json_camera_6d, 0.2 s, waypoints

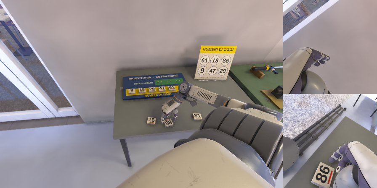R 168 161 765, 7 83 55, -96 20 -18, 39, tips 15 9 124, 15 84 126, 6 44 73, -10 40 65, -22 39 59. L -341 -114 261, 62 -65 44, 79 48 -38, 96, tips 15 12 123, 21 -106 124, 4 -106 125, -13 -107 122, -28 -104 102. Base. Head -40 48. Camera 712, 0 -67 -74
{"right": {"position": [0.168, 0.161, 0.765], "rotation": [0.257, 0.515, -0.818, -0.964, 0.200, -0.178], "gripper": 0.039, "thumb": [0.015, 0.009, 0.124], "index": [0.015, 0.084, 0.126], "middle": [0.006, 0.044, 0.073], "ring": [-0.010, 0.040, 0.065], "little": [-0.022, 0.039, 0.059]}, "left": {"position": [-0.341, -0.114, 0.261], "rotation": [-0.037, -0.582, -0.812, 0.787, 0.484, -0.383], "gripper": 0.096, "thumb": [0.015, 0.012, 0.123], "index": [0.021, -0.106, 0.124], "middle": [0.004, -0.106, 0.125], "ring": [-0.013, -0.107, 0.122], "little": [-0.028, -0.104, 0.102]}, "base": [0.000, 0.000, 0.000], "head": [-0.691, 0.839]}

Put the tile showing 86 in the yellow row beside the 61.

{"right": {"position": [0.168, 0.173, 0.775], "rotation": [0.257, 0.515, -0.817, -0.964, 0.200, -0.177], "gripper": 0.041, "thumb": [0.015, 0.008, 0.124], "index": [0.015, 0.085, 0.126], "middle": [0.006, 0.044, 0.074], "ring": [-0.010, 0.040, 0.066], "little": [-0.022, 0.039, 0.060]}, "left": {"position": [-0.341, -0.114, 0.262], "rotation": [-0.037, -0.583, -0.812, 0.787, 0.484, -0.383], "gripper": 0.096, "thumb": [0.015, 0.012, 0.123], "index": [0.021, -0.106, 0.124], "middle": [0.004, -0.106, 0.125], "ring": [-0.013, -0.107, 0.122], "little": [-0.028, -0.104, 0.102]}, "base": [0.000, 0.000, 0.000], "head": [-0.691, 0.838]}
